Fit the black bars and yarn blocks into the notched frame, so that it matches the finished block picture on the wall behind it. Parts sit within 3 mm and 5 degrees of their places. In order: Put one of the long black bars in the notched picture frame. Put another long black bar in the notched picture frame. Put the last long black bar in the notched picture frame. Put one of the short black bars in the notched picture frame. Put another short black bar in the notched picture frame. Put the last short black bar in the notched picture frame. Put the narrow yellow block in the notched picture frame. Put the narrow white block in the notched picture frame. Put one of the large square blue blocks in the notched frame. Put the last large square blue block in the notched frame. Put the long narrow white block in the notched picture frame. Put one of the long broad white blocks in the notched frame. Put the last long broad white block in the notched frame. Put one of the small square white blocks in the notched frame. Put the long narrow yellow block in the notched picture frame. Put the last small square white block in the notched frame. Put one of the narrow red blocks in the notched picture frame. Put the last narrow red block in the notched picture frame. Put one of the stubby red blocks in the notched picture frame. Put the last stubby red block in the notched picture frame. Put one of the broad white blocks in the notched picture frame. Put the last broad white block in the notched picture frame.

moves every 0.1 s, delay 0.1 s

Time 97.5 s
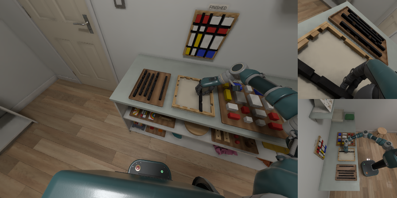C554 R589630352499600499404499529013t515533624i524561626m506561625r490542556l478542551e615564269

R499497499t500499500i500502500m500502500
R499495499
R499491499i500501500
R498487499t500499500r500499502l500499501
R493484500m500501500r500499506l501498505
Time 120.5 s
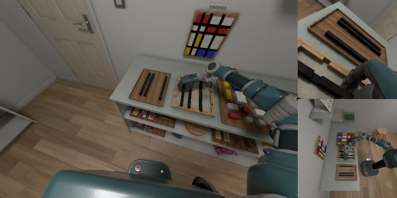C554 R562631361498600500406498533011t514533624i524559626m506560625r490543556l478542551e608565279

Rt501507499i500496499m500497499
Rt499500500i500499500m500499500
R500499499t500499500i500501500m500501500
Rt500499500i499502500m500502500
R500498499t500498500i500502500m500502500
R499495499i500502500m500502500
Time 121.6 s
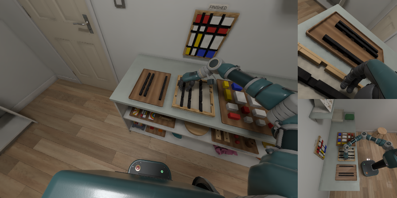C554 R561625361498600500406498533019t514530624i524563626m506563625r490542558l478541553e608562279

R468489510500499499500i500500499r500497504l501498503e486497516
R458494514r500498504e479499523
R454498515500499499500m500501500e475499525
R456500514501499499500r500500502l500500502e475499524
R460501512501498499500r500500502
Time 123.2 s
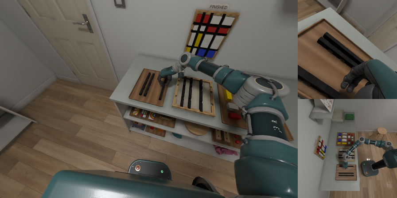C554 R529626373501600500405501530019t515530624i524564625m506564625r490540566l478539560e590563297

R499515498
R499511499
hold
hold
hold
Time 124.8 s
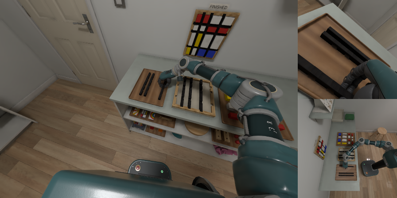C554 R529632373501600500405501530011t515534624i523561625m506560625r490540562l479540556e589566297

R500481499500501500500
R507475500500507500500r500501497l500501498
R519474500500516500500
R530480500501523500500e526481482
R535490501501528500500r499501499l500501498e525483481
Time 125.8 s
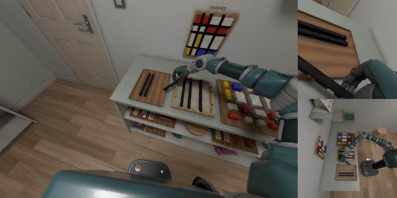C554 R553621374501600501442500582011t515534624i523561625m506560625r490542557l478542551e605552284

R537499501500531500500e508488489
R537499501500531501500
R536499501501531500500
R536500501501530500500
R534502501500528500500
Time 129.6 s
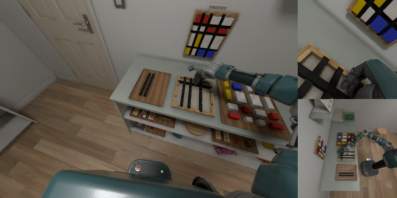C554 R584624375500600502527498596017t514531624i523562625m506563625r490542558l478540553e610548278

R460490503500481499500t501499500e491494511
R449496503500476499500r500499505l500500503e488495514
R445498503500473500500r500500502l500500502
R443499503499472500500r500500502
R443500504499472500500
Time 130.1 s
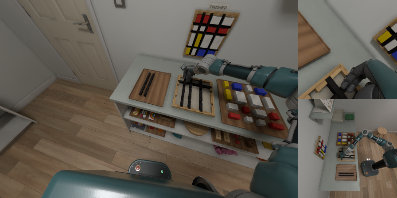C554 R564620377500600502492498600019t515530624i523564625m506564625r490540565l478539558e606546283

R442500504500472500500l501500501e477507523
R442499504500472500500e475507522
R442499503500472499500
R443500503500472499500
R443500503500472500500
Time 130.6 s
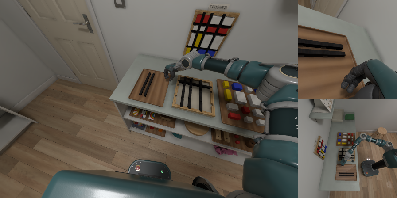C554 R531620380501600500440500580019t515530624i523564625m506564625r490540566l479539559e590551297

R444500503500472500500
R447500503500473500500e456517522
R451500502500475500500
R458503502501480500500
R467509501501484500500
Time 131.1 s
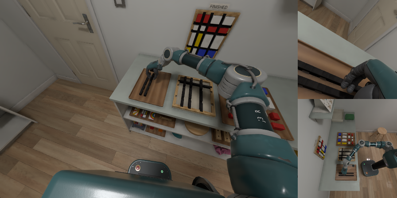C554 R506620382500600500411501546019t515530624i523564625m506564625r490540566l479539559e573558306

R480513500500490500500
R490515499500495499500
R496510499
hold
hold
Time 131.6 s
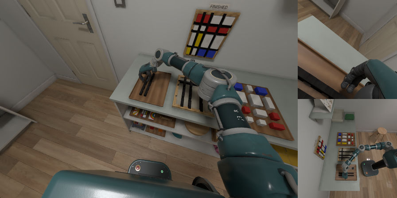C554 R496626383501600500405501531019t515530624i523564625m506564625r490540566l479539559e561565309

hold
R500507499
R501514499
R500515499500499500500
R500510499
R499505499
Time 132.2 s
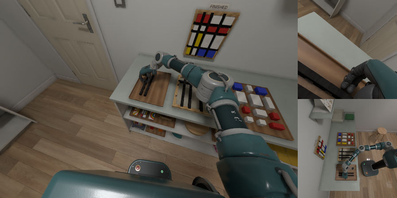C554 R496630383501600500405501530019t515530624i523564625m506564625r490540566l479539559e560567309

hold
hold
hold
Rt500505500i500496500m500495500
hold
Ri500496500m500495500
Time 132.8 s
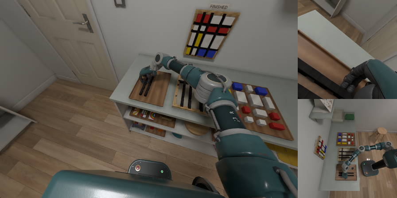C554 R496632384501600500405501530015t515532624i523562625m506561626r490540566l479539559e560568309

Rt500501500i500499500m500499499
Rt500507498i500498499m500497498r500500499
Rt501512496i499496498m500495497r500500497l500500498
Rt501516495i499494498m500492497
R499500498t501514495i499493498r500500497l501500497
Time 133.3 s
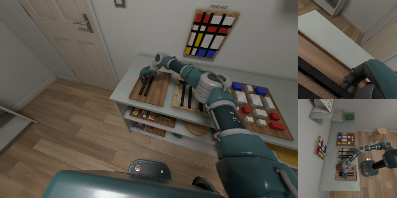C554 R496632384501600500405501530012t515534624i523561625m506560625r490540564l479539558e560568309

R499498498r500500497
R499496499r500500497l501501498
R500489499500501500500r500500497l500500498e501493500
R501481498e505488500
R509476497501505500500r500501497l500500498e517483499
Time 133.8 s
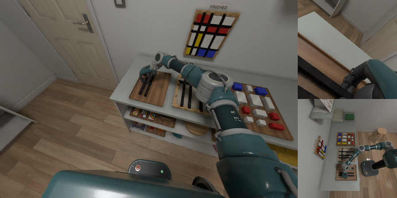C554 R496630383501600500405501531011t515534624i523560625m507560625r490540560l479540555e561568309

R522475495501512500500
R537481492500519500500
R548490489500525500500r500501498l500501498
R553497487500528501500
R554499487500529501500e545477476
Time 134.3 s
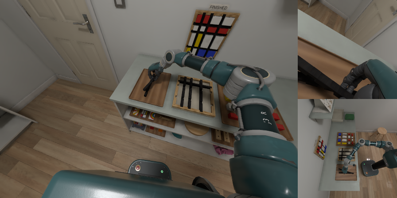C554 R514621380501600501419500559011t515534624i523560625m507560625r490541557l479540552e580557303

R554499488500529500500r499501499l500501499e537474475
R554499488500529500500e532480476
R554500487500529500500e530485474
R555499488500529500500
R554500487500529500500
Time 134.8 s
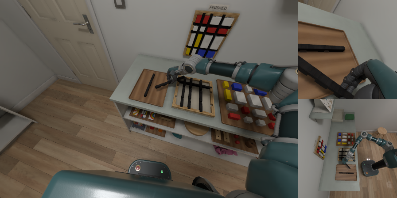C554 R543621373500600501460499592011t515534624i523560625m507560625r490542556l478542551e600546289

R554499488500529500500
R553499488500528500500e519499477
R549499489500527500500
R543500490500524500500
R536503491500520500500
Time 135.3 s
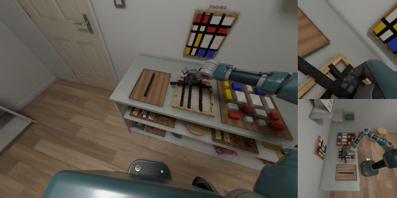C554 R571621367500600501510499599011t515534624i523560625m507560625r490542556l478542551e611545276

R527506493500514500500
R517510495500509500500
R509509497500505499500
hold
R499501499
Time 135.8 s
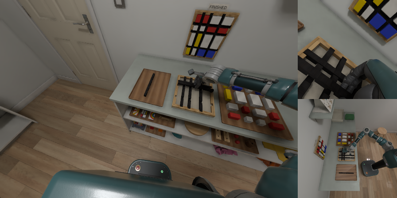C554 R583625365500600501529499596011t515534624i523560625m507560625r490542556l478542551e614548271

R498499499500500500500
R499499499
R499500499
R498504499500499499500
R498505499500498499500
R499505499e498499503
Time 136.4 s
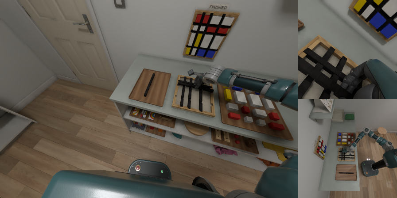C554 R582626364501600501529499596011t515534624i523560625m507560625r490542556l478542551e614548272

R499504499
R499504499
R499503499
hold
hold
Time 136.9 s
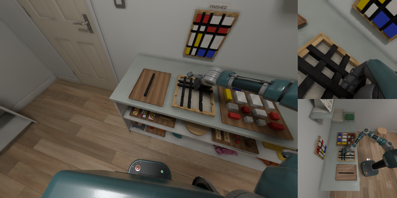C554 R582628364501600501528499596011t515534624i523560625m507560626r490542556l478542551e614548272

hold
R499501499
R499503499
R499504499
R499503499
R499502499
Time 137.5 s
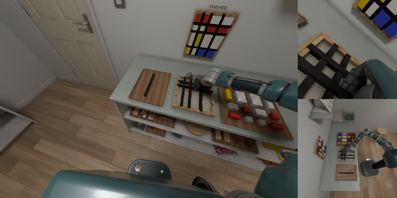C554 R582629364501600501528499596011t515534624i523560625m507560626r490542556l478542551e614549273

hold
hold
hold
Rt501507498i500497499m499496498
Rt499500500i500499500m500499500
Rt500499500i500501500m500501500
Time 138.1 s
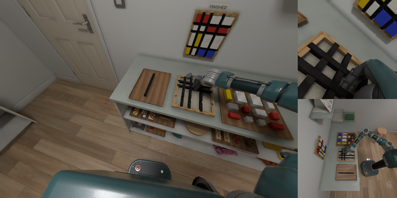C554 R582630364501600501528499596013t515533624i524561625m506560626r490542556l478542551e614549273

Rt500499500i500502500m500502500
R499497499t500499500i500502500m500502500
R499495499i500502500
R499490499i500501500
R498487499m500502500r500499502l500499501
R495483500500498500500t500499500r500497503
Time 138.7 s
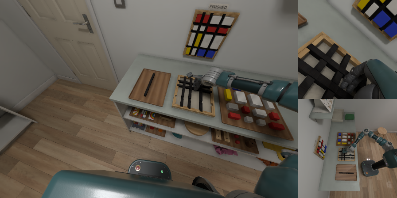C554 R582627364501600501528499596017t515531624i524564625m506563626r490542556l478542551e614548272

R490481501500495500500r500499506l501498505
R478484503500488500500t500499500m500500499r500500504l501499504
R465489506500481500500t500499500r500500503e493493510
R455495509500476500500r500501504l500500502e488494517
R451498510500473499500e485496520
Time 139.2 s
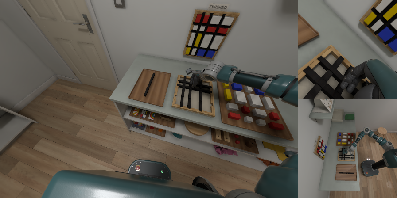C554 R574621366501600501511499599019t515530624i524564625m506564625r490540562l478540555e613545274

R449500509499472499500r500500502l500500502e483498521
R449499509499472500500r500500502e481499522
R449499509500472500500r500499501l501500502
R449499509500472500500
R449499509500472500500
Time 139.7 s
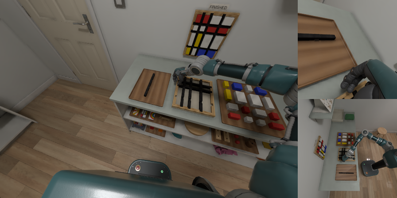C554 R548620372501600500462500592019t515530624i524564625m506564625r490541566l478539558e603544286

R449499509500471500500
R449500508500471500500
R450500508500472500500e465521524
R453500508500474500500e461518523
R457501507500476500500
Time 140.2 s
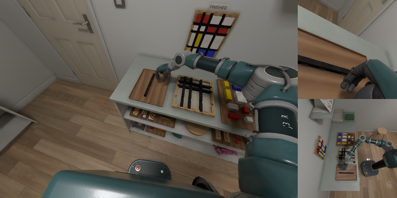C554 R521620377501600500421501561019t515530624i524564625m506564625r490540566l479539559e588553299

R464505505500480500500
R472510504500484500500
R483513502500490500500
R491514500501495500500
R497508499
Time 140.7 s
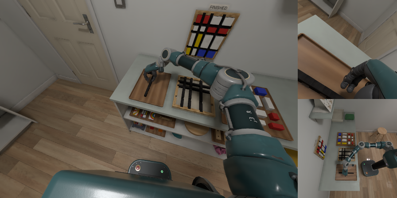C554 R505624381501600500405501532019t515530624i524564625m506564625r490540566l479539559e571562307

hold
hold
R501503499
R502507499
R501509499
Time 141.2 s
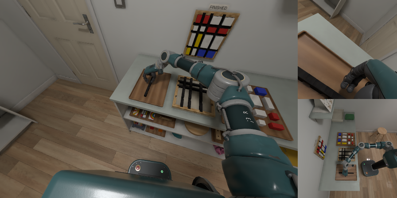C554 R504628381501600501405500530019t515530624i524564625m506564625r490540566l479539559e570565307

R500509499
R499510498
R499509499
hold
R499501499
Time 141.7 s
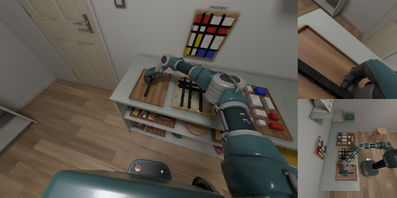C554 R505632381501600501405500530019t515530624i524564625m506564625r490540566l479539559e569567307

hold
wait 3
Rt500505500i500495500m500496500
hold
Rt500505500i500495500m500496500
Rt500501500i500499500m500501500
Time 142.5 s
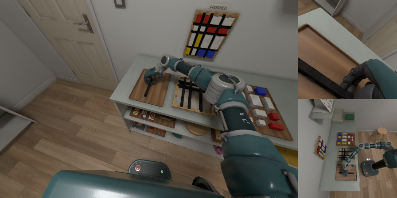C554 R505633381501600501405500530014t515532625i524561626m506561625r490540566l479539559e569567307

Rt501506498i499497499m500498499
Rt501512496i499494498m499495498r500500497l500500498
Rt502515495i499492497m499493497
Rr500500497l501500497
R499498499i498492497r500500497
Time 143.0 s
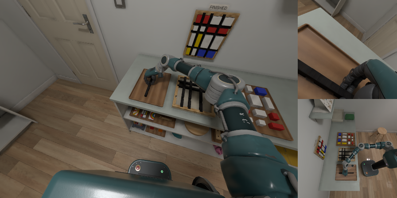C554 R505633381501600501405500530012t515534624i524560626m506561625r490540564l479539557e569567307

R499496499l501501498
R499489499m500494498r500500497l500500498e499492503
R500482498500501500500
R506476495500505500500r500501497l500500498
R517475489500511500500
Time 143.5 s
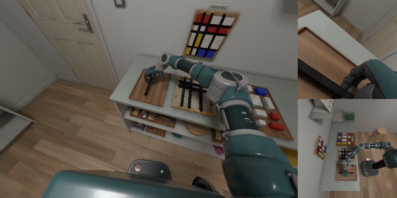C554 R505627380501600501405500532011t515534624i523560625m506560625r490540560l479540554e572562306

R530480483500519500500
R539489477500525500500t501514496r500501498l500501498e549472476
R543497473500528500500
R544499472500529500500
R543499472500529500500r499501499l500501499
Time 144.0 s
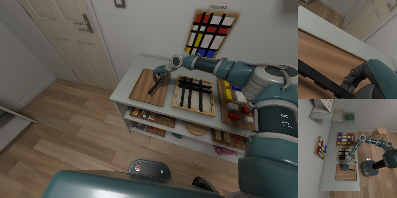C554 R524621370501600501425500566011t514534624i523560625m506560625r490541557l478541551e596547293

R543499473500529501500
R544500473500530501500
R545500473500530500500
R544500473500529500500
R544500473500529500500e523505467
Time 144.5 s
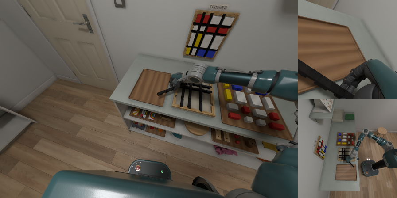C554 R545621357500600501465499594011t514534624i523560625m506560625r490542556l478542551e609543278

R543500474500529499500e521504467
R540499476500527499500e517504470
R535501479500523500500e512505476
R530503482500520500500
R522506486500515499500
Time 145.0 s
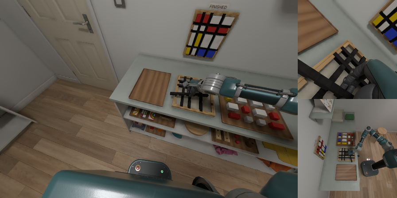C554 R567621344500600502514498599011t514534624i523560625m506560625r490542556l478542551e619546261

R514510491500509499500
R507510495499505500500
R502505497499502500500
hold
hold
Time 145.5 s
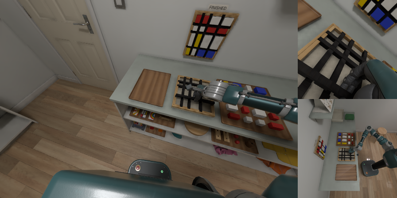C554 R574625339500600501530499595011t514534624i523560625m506561625r490542556l478542551e621549257

hold
R498502500500502500500
R498505500500503500500
R498506500
R499505499
R499504499
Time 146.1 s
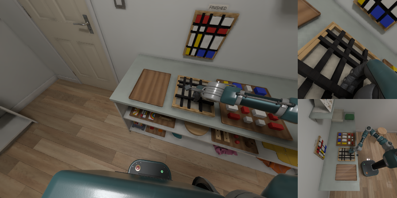C554 R574627340501600501532499595011t514534624i523560625m506560625r490542556l478542551e621550259

R499504499
R499502499
hold
hold
R499501499
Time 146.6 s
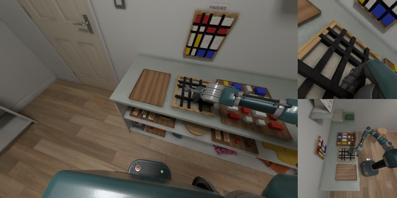C554 R574629339501600501532499595011t514534624i523560625m506560625r490542556l478542551e621551259

R499503499
R499504499
R499503500
hold
R499500499
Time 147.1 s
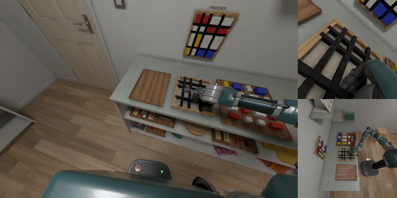C554 R574631340501600501532499595011t514534624i523560625m506560625r490542556l478542551e620551259

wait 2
Rt501507498i500496499m500497499
Rt501500500i500499500m500499500
Rt500499500i500501500m500501500
Rt500499500i499502500m500502500
R499498499t500499500i500503500m500503500
R499495499t500498500
R498490499m500501500
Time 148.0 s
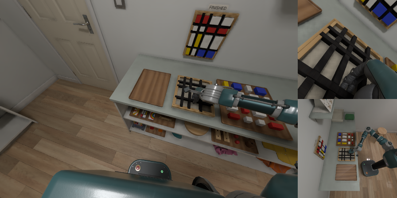C554 R574630339501600501532499595017t515531625i523563626m506563625r490542556l478542551e620551259

R498485499r500498503l500499501
R499472499r500499506l501498505e502489493
R499462499r500499505l500499504e502485492
R499472499l501499506
R499489499r500500502
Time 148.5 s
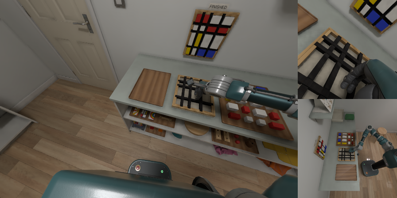C554 R574617339501600501532498595019t515530625i524563626m506564625r490541561l478540555e621546257

Rr500500502l501499503
R499500500r500500502
Rr500500502l500500501
Rr500500502l500500501
Rr500500502 B500497500
B502490501
